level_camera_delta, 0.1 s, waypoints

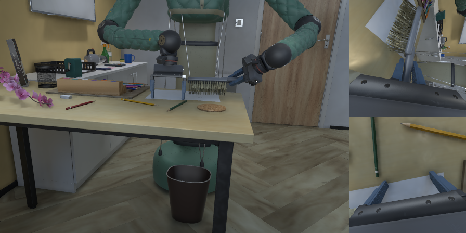R -23 204 1013, -2 99 -15, -99 0 12, 110. L 240 145 1075, -62 52 58, -4 -76 65, 22. Base. Camera 958, 1 27 96, 100 -2 0

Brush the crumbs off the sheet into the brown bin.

R540470500517500498500 L490494512500488500478 B500500500
